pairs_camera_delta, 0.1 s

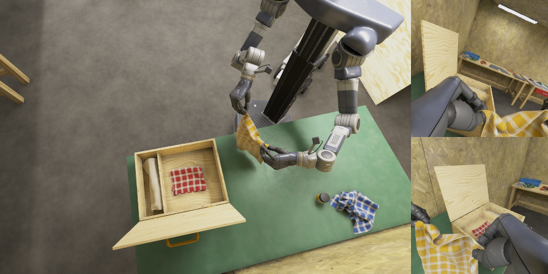R 173 -112 990, 24 82 52, -80 47 -37, 0, tips 13 38 125, 17 50 125, 3 49 126, -13 47 122, -27 49 110. L 247 48 941, -62 -42 66, 77 -47 43, 0, tips 15 -38 125, 21 -49 125, 5 -49 126, -12 -47 122, -27 -49 109. Base. Camera 2060, 0 -39 -92

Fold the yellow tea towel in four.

R: position x=+4 y=-9 z=-21 rotation rx=+4.9 ry=-5.5 rz=+1.5 thumb thumb_x=+4 thumb_y=+24 thumb_z=-10 index index_x=+2 index_y=-13 index_z=-5 middle middle_x=+1 middle_y=-8 middle_z=-4 ring ring_x=+0 ring_y=+0 ring_z=+0 | L: position x=+1 y=+5 z=+20 rotation rx=+2.2 ry=+1.6 rz=+0.2 thumb thumb_x=+2 thumb_y=-24 thumb_z=-10 index index_x=-2 index_y=+13 index_z=-6 middle middle_x=+0 middle_y=+8 middle_z=-4 ring ring_x=+0 ring_y=+0 ring_z=+0 little little_x=+0 little_y=+0 little_z=+0
